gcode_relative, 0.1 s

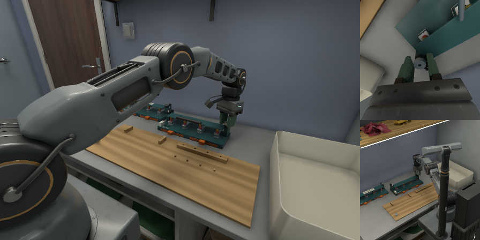R 659 -181 88, 0 0 -100, 49 87 0, 31. Base. Camera 11 -287 377, 81 42 -41, 46 -89 1

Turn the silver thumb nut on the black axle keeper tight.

G91 G1 X0.0 Y0.0 Z0.0 A0.0 B0.0 C0.0 S20.1
